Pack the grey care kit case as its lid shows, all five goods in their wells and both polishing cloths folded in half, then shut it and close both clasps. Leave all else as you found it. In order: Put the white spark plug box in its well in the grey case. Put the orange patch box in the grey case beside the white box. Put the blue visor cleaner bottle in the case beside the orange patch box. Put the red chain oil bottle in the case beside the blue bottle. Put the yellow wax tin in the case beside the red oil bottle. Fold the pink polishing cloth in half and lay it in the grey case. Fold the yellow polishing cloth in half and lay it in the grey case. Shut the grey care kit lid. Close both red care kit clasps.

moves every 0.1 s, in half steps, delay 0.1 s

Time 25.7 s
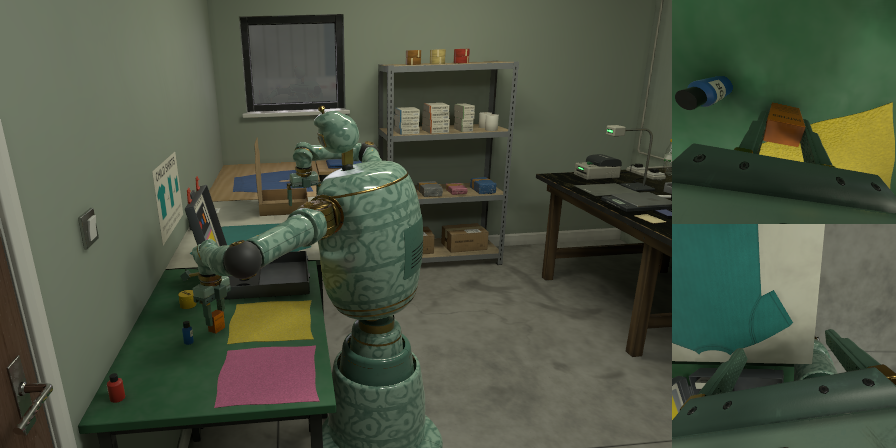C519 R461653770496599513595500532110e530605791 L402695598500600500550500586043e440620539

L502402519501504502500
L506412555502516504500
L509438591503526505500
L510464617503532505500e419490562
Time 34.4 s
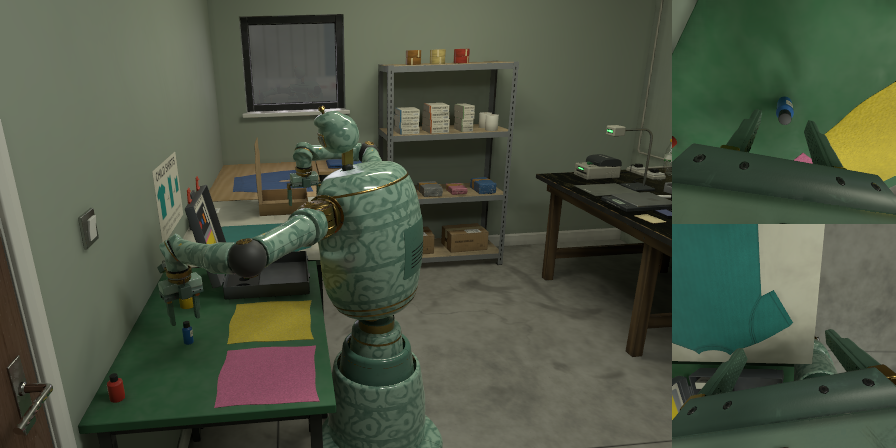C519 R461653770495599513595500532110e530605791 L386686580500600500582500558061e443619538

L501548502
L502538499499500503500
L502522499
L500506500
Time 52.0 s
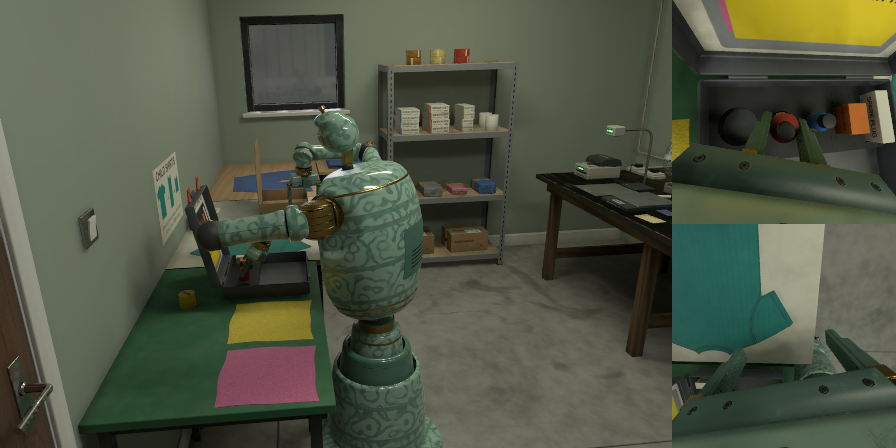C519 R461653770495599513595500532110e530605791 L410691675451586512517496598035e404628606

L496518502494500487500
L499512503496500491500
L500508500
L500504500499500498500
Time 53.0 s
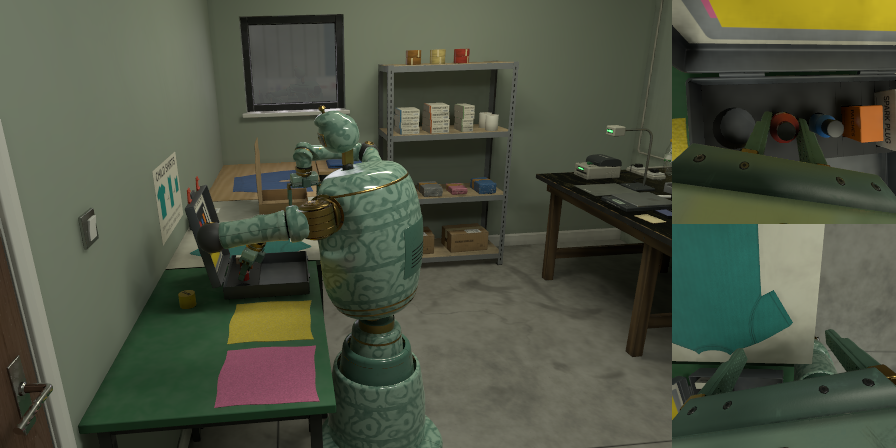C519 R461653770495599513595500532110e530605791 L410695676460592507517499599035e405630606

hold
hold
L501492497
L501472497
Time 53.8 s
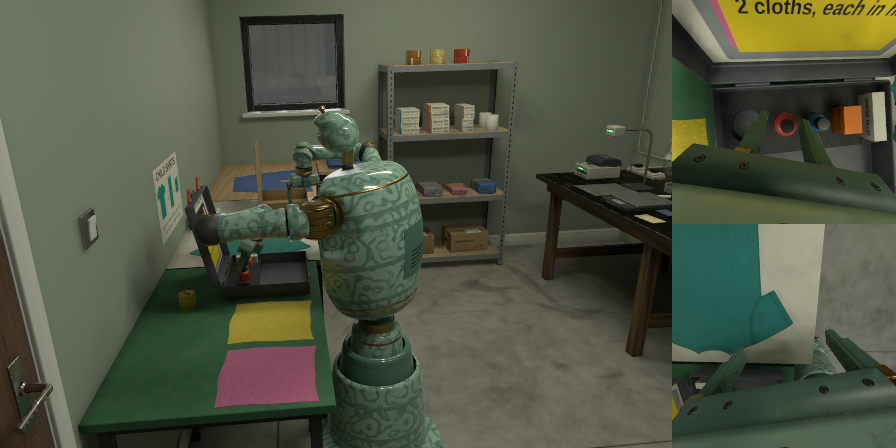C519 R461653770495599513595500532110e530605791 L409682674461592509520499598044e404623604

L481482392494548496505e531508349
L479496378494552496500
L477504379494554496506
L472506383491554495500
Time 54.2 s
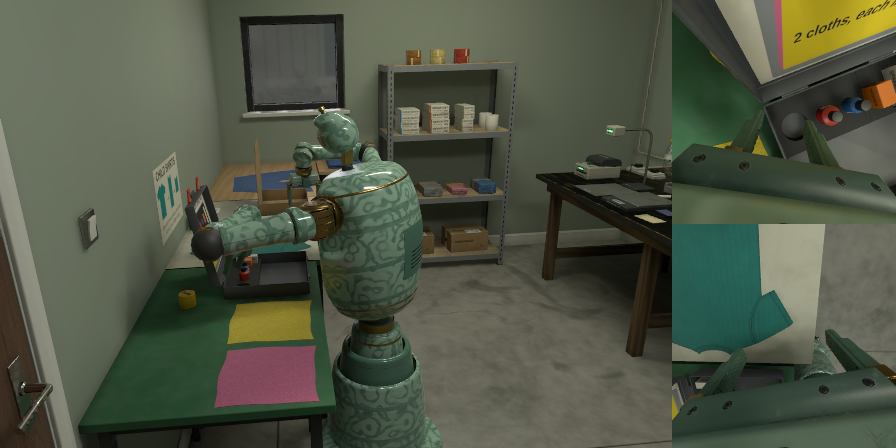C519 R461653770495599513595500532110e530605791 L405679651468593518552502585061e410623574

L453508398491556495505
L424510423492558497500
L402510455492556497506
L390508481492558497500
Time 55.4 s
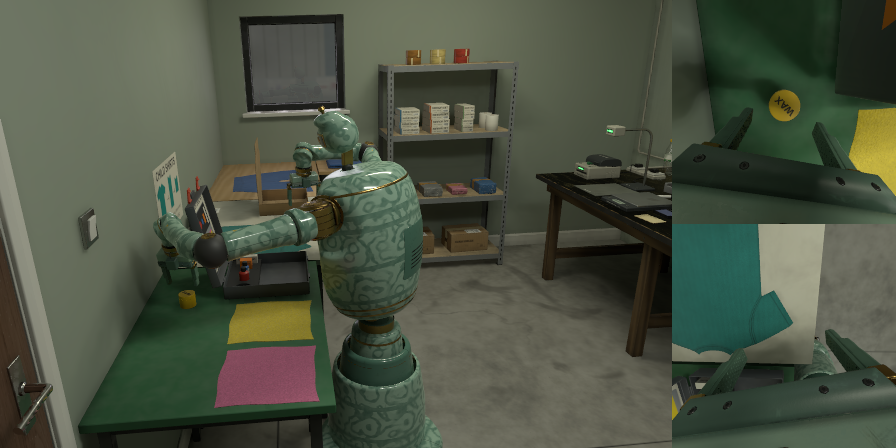C519 R461653770495599513595500532110e530605791 L368681636503598521599500485084e413625568

L500498500500500500503
hold
hold
hold
hold
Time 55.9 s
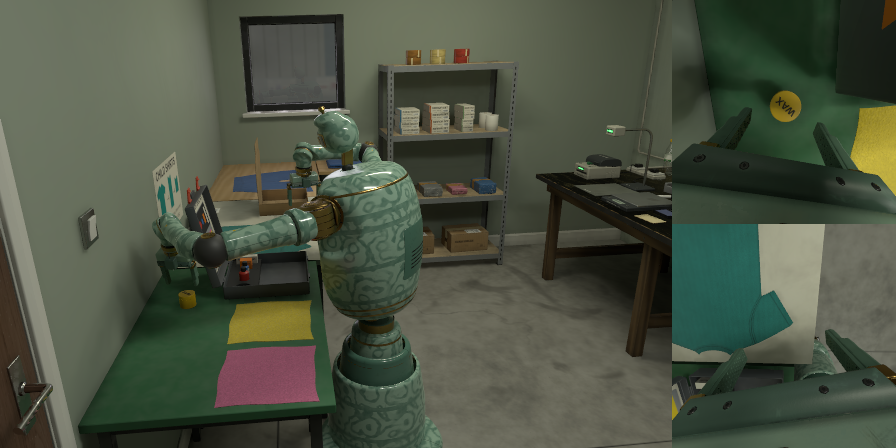C519 R461653770495599513595500532110e530605791 L368681636503598521599500484087e413625569

hold
L503516507498500501500
L506534513e494508511
L505550515e495514513
L505554515500502500500
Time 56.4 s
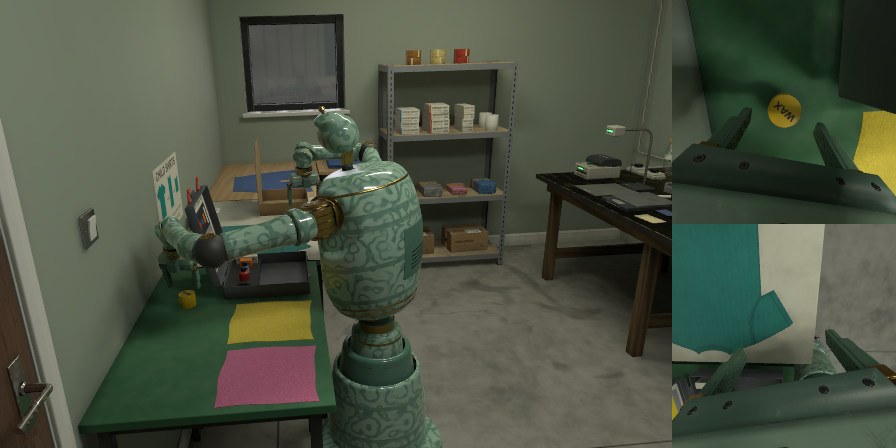C519 R461653770495599513595500532110e530605791 L369686638503598520599500484087e412626570

L504548514
L502540508
L502522504
hold
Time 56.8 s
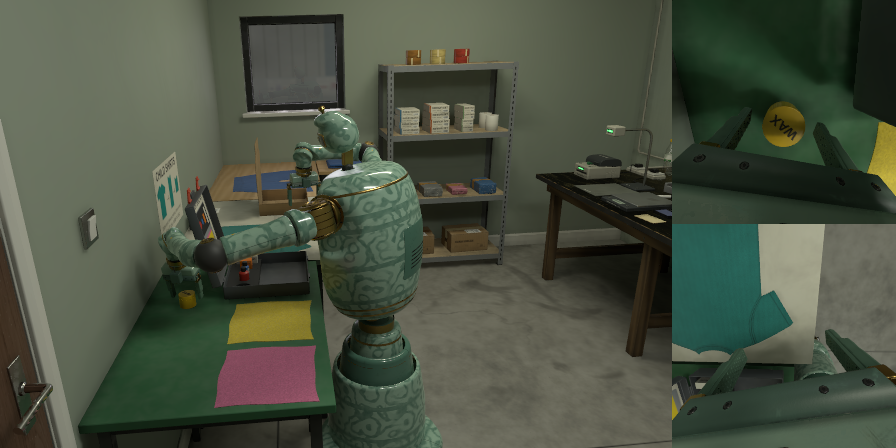C519 R461653770495599513595500532110e530605791 L369696640504598520598500483087e412631573

hold
L500500500500500500460
hold
hold
hold
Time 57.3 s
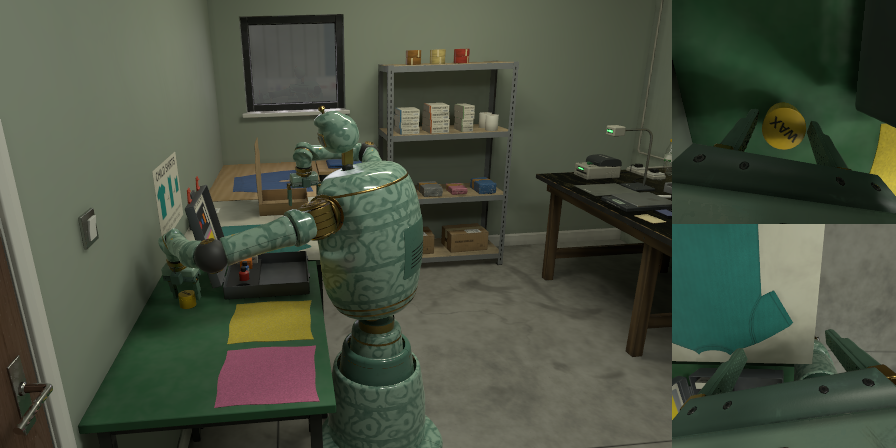C519 R461653770495599513595500532110e530605791 L369697641504598520598500483054e412631573

hold
hold
L499482494
L497460488
L493430481
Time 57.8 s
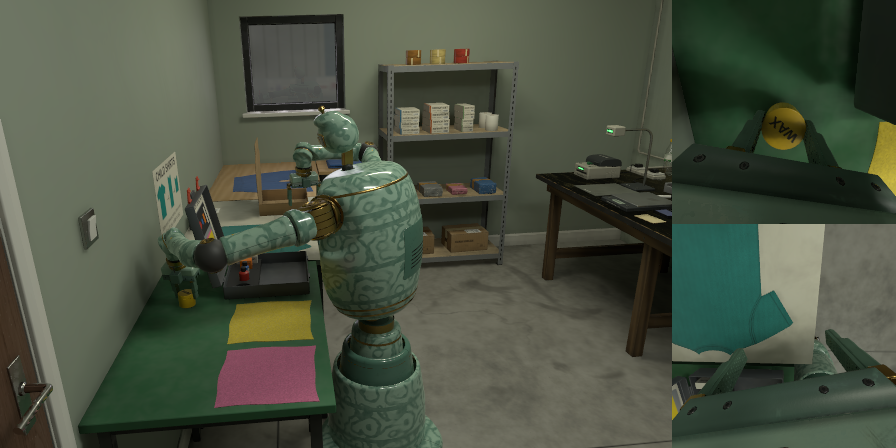C519 R461653770496599513595500532110e530605791 L369694640504598520599500483053e412631573

L492412473
L503412459496500502500
L525426453495500503500
L561458461493500503500
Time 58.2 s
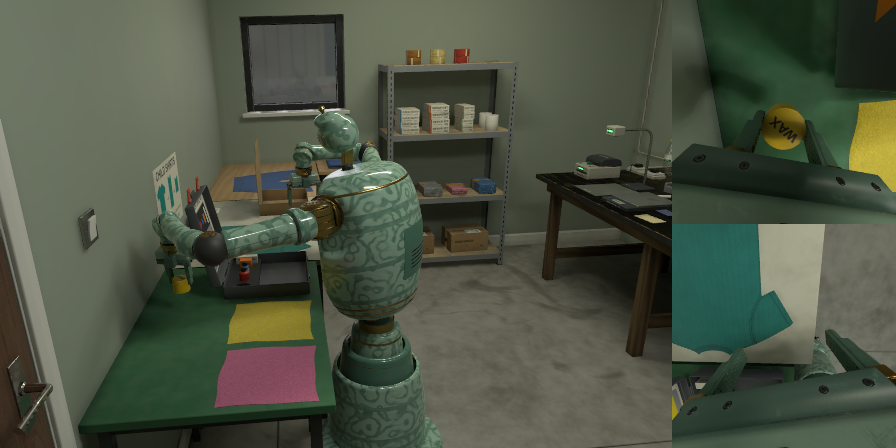C519 R461653770495599513595500532110e530605791 L368679634503598519599501483053e413624568

L593484477492500502500
L610492500494500501500
L615490520496500500500
L614490533497500499500
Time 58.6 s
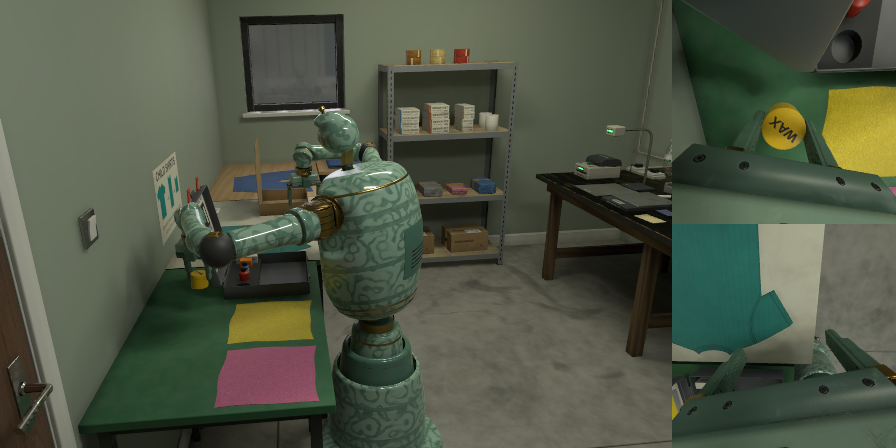C519 R461653770496599513595500532110e530605791 L388673630499599515599503483053e420621558

L612490543497500499500
L591490564497500499500e468486546
L567494588496500500500
L538502601
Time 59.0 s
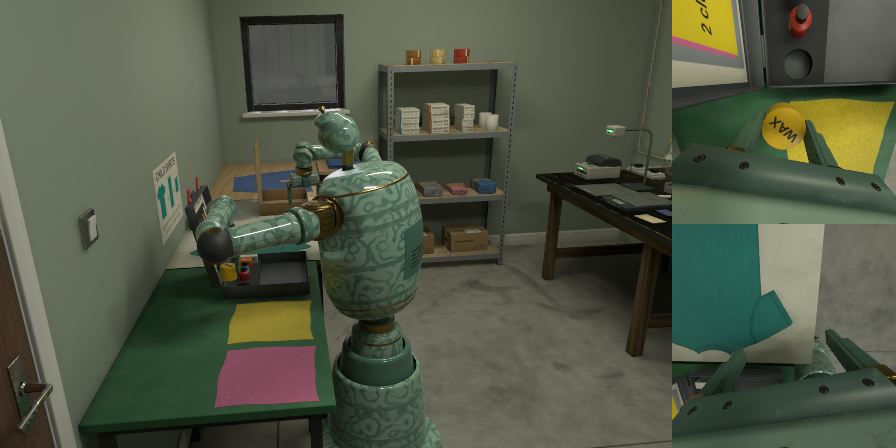C519 R461653770495599513595500532110e530605791 L409671641499599512599503484053e418619560

L518514600498500501500
L507534576
L504550547
L502552519
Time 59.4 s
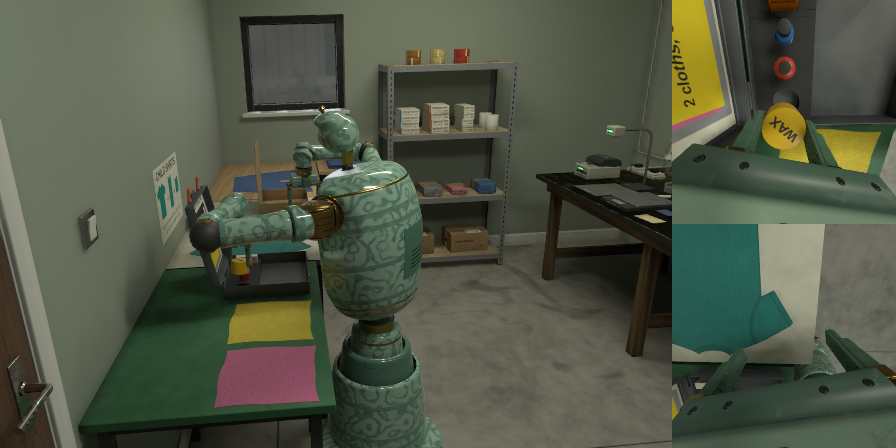C519 R461653770496599513595500532110e530605791 L412676659499600510599503484053e408619580

L501544506
L500526500
hold
hold
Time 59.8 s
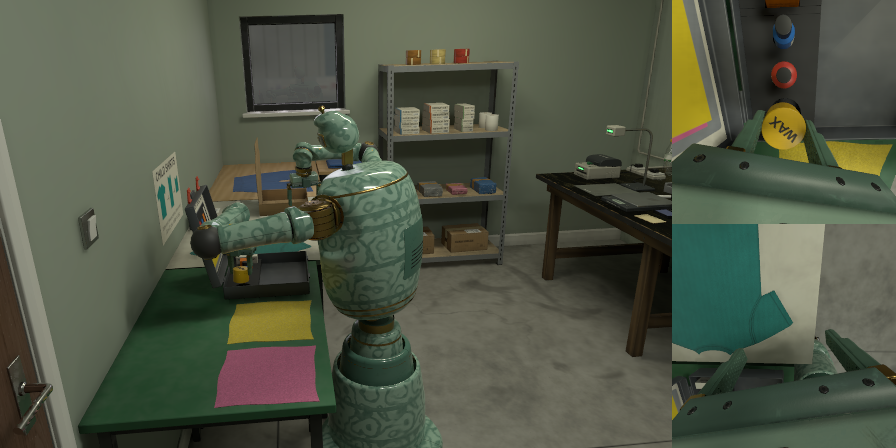C519 R461653770495599513595500532110e530605791 L412684661499599511599503484053e407625583

hold
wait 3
L504512498
L505524497498500501500
L505524497
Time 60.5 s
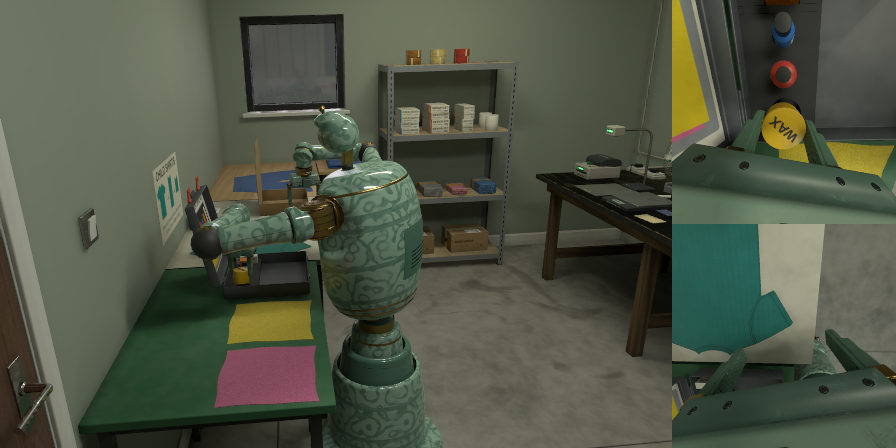C519 R461653770495599513595500532110e530605791 L412686660499599510599503484053e407625583

L502514499
L502508499
L502506499
L503504503
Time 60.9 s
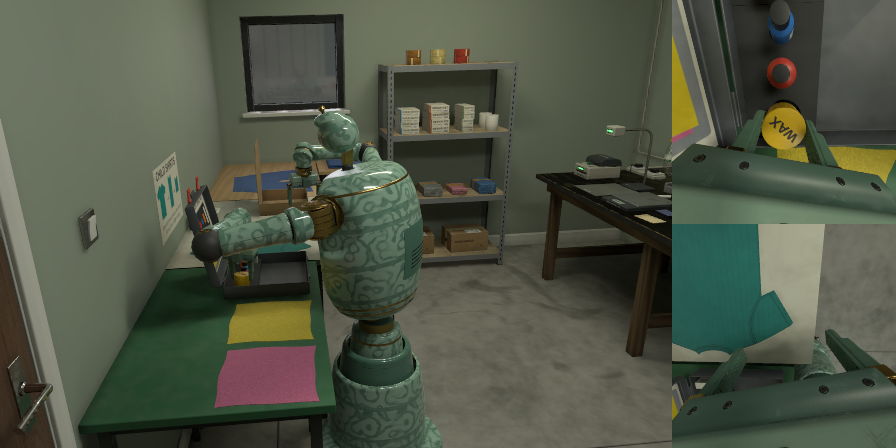C519 R461653770495599513595500532110e530605791 L413689660498599510599503484053e407627583

L503502505
L502502504502500499500
L502506499504500498500
L501510497507500497500
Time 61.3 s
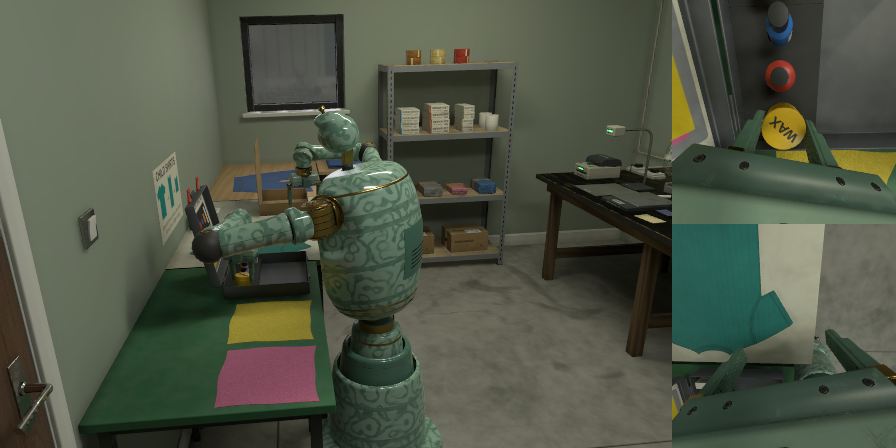C519 R461653770495599513595500532110e530605791 L413690661499599511599503484053e407628584

L498514496511500495500
L497518495512500497500
L500518496510500498500
L501514497507500497500
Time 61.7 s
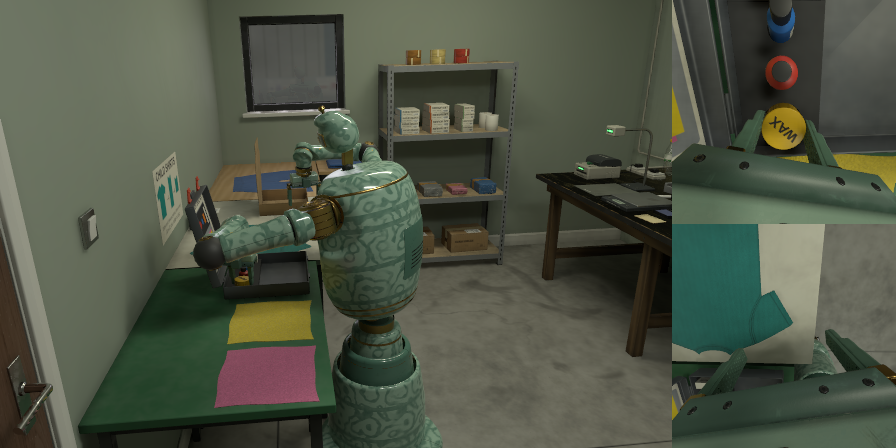C519 R461653770495599513595500532110e530605791 L413694660501598518599501484053e409631579

L499508498
L499506498
hold
hold
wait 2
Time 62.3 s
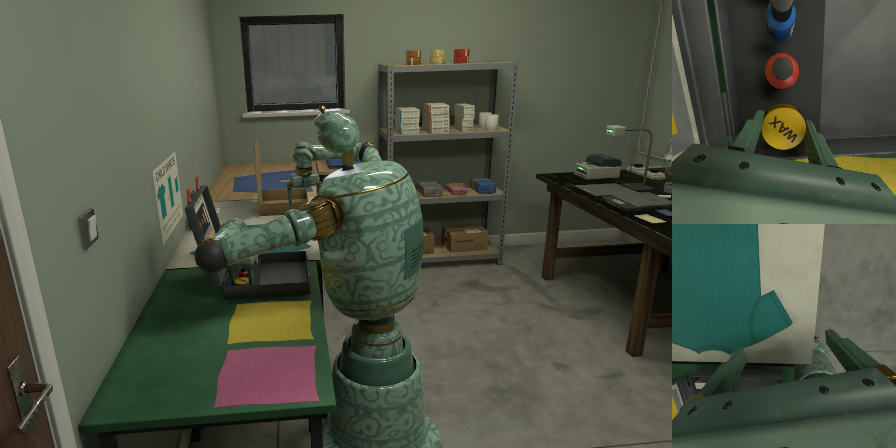C519 R461653770495599513595500532110e530605791 L413695660503598520599500484053e410633577

R493504481500504500497 L500506500500500500510
R487510458497510499489 L500504500500500500508
R478516429497516499500 L502486499
R472522407496522500492 L501464497
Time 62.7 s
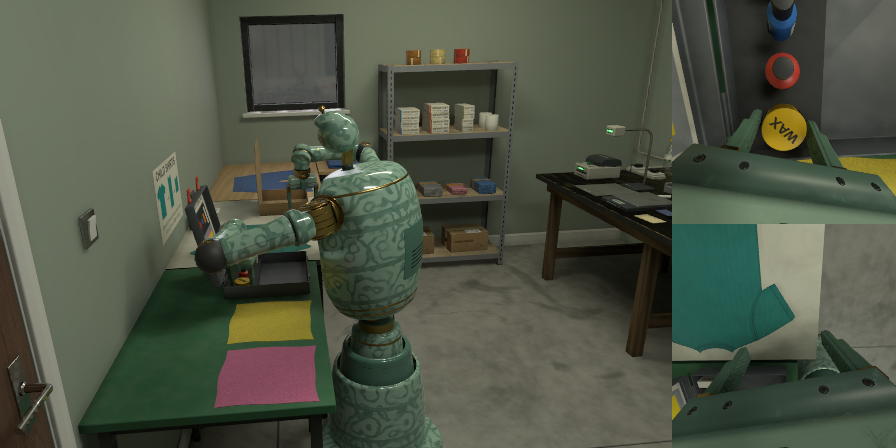C519 R459654764497599512596500527099e526605791 L413695660503598520599500484061e410633577

R469526391496526502500 L500438491499502503500
R467528385496528502492 L498424481496506502494
R467530381494528501500 L494430450488518503500
R466530384494528501492 L488452417482528504495
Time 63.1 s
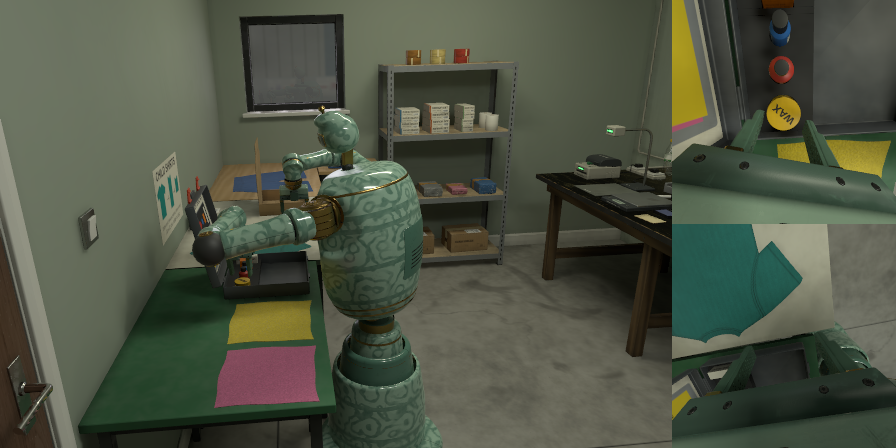C519 R452660741498599511600501508083e507607786 L412682657503598518598501480055e410627575

R466528384494528501500 L487474400478532506500
R464528380494530501492 L485486397478532506500
R464530380495530503500e409544427 L490494416482526504500
R463530383495528503492 L494496443488518503500
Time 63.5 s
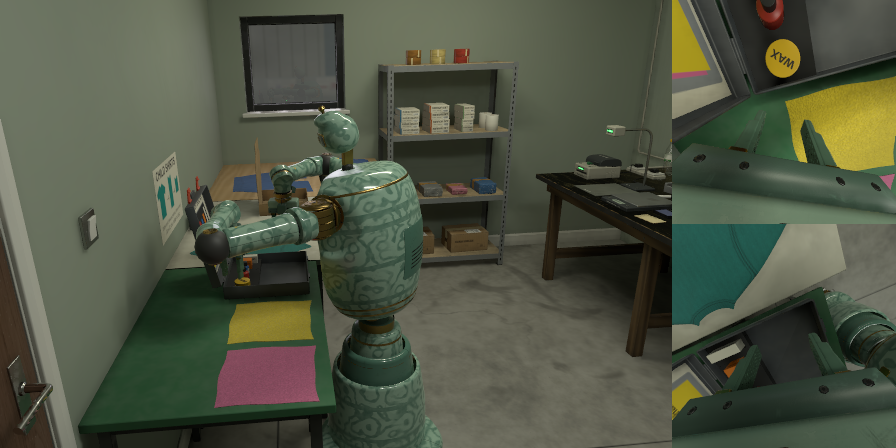C519 R444666716500600507599501487067e486613774 L409677637501600504591501459050e415621564

R464530384495528503500 L496498473
R464528384495528503492 L498500492496502500497
R465528386494528501500 L501500497497500499497
R467526396494526501497
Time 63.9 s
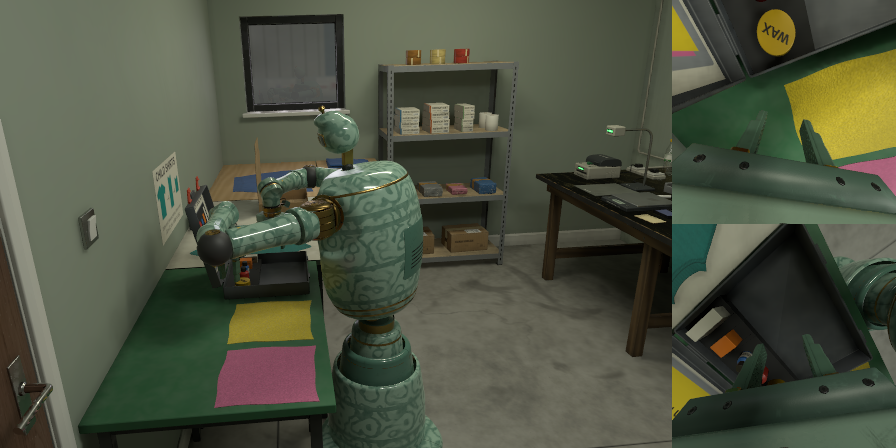C519 R437673691501600503594500466051e470621756 L409677632500600500589500454047e418620560

R475520417495520503500e470532430
R483512444497512503500
R492506473499506503500
hold
